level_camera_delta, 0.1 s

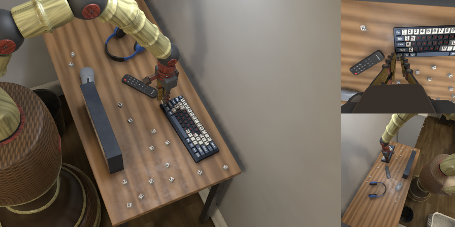R 43 1325 878, -1 100 1, 50 1 -87, 15. Base. Camera 1401, 4 85 52, 100 -5 0

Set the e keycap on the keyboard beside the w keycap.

R559501480500501499499 B500500500
